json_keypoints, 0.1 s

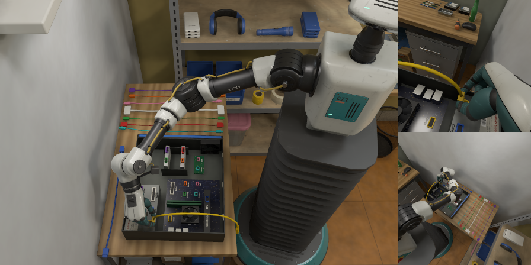R 396 -514 115, -5 39 -92, 98 17 2, 5, tips 15 32 124, 15 61 126, 7 45 63, -11 43 56, -22 42 51. Base. Camera 777 -242 1215, -57 -16 -81, -26 96 0
{"arm": {"points": [401.9, -559.8, 225.7, 384.0, -515.7, 114.9, 408.9, -511.3, 115.5], "thumb": [14.5, 32.4, 124.2], "index": [15.4, 60.8, 125.6], "middle": [6.9, 44.5, 62.8], "ring": [-10.6, 43.2, 56.1], "little": [-21.9, 41.7, 50.8]}, "base": [0.0, 0.0, 0.000]}

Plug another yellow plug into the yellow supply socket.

{"arm": {"points": [402.3, -568.2, 221.9, 388.0, -523.2, 111.2, 407.7, -519.8, 111.8], "thumb": [18.3, 62.9, 111.2], "index": [20.7, 31.3, 111.7], "middle": [6.9, 44.5, 62.7], "ring": [-10.8, 43.4, 55.9], "little": [-21.5, 41.7, 50.7]}, "base": [0.0, 0.1, 0.000]}
